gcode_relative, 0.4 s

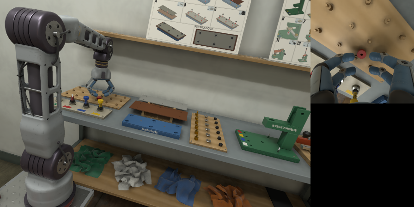R 658 1 27, 0 0 -100, 65 -76 -1, 30, tips 18 -23 131, 18 23 131, -18 23 131, -18 -23 130. Base. Camera -172 -417 379, 92 14 -36, 21 -97 15

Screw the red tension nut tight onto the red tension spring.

G91 G1 X-3.9 Y-2.3 Z-16.4 A0.0 B0.0 C0.0 S30.1
